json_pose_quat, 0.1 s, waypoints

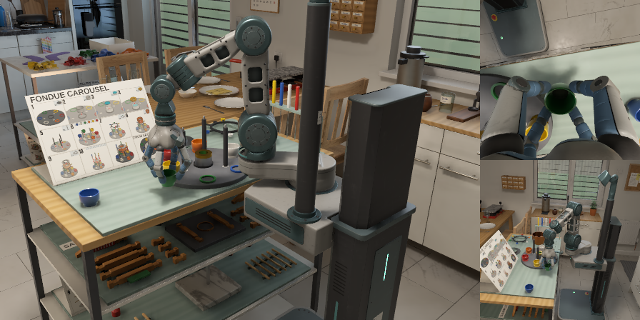R 354 319 88, 1 1 -100, 81 58 1, 52, tips 0 -35 157, 36 0 157, 0 36 158, -35 0 157. Base. Camera -762 990 673, 70 -60 -39, -65 -76 1
{"arm": {"position": [0.354, 0.319, 0.088], "rotation": [0.000, 0.456, 0.890, 0.006], "gripper": 0.052, "thumb": [0.000, -0.035, 0.157], "index": [0.036, 0.000, 0.157], "middle": [0.000, 0.036, 0.158], "ring": [-0.035, 0.000, 0.157]}, "base": [0.000, 0.000, 0.000]}

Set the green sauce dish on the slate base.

{"arm": {"position": [0.348, 0.233, 0.087], "rotation": [0.000, 0.457, 0.890, 0.000], "gripper": 0.037, "thumb": [0.000, -0.023, 0.153], "index": [0.017, 0.000, 0.150], "middle": [0.000, 0.016, 0.150], "ring": [-0.017, 0.000, 0.151]}, "base": [0.000, 0.000, -0.001]}
